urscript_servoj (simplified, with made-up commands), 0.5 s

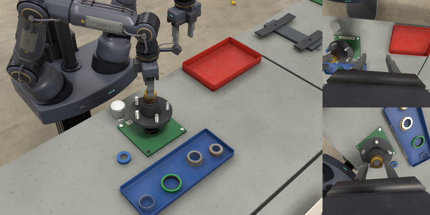R joints -39 39 -2 72 -15 81 162, 462 41 204, 1 0 -100, 86 -51 1, 50. L joints -19 5 -9 91 -19 88 11, 393 249 269, 0 0 -100, 0 100 0, 58. Torso joints 493. Base. Camera 1170 -498 994, -55 45 -70, 64 76 -1
right: servoj([-0.6789, 0.6891, -0.0277, 1.2592, -0.2694, 1.4130, 2.8289])
right: rq_move(139)
left: servoj([-0.3253, 0.0816, -0.1497, 1.5895, -0.3331, 1.5394, 0.1965])
left: rq_move(120)
set_torso([0.493])
set_base([0.000, 0.000, 0.0000])

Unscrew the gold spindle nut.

right: servoj([-0.6693, 0.7003, -0.0309, 1.2979, -0.2680, 1.3623, 2.8291])
right: rq_move(254)
left: servoj([-0.3254, 0.0801, -0.1496, 1.5910, -0.3332, 1.5393, 0.1967])
